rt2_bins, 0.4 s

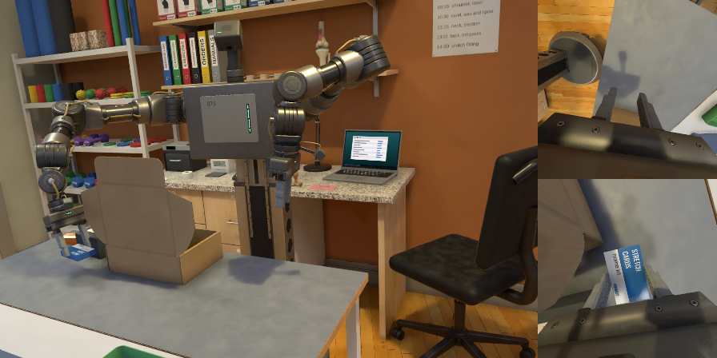R 611 -302 76, 9 30 -95, 96 -27 0, 57. L 501 317 216, 0 -14 -99, 100 0 0, 36. Base. Camera 1526 699 546, -90 -36 -24, -36 93 -7

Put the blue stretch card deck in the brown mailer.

0 128 128 161 128 128 128 131 128 128 128 128 128 128 171 128 128 128
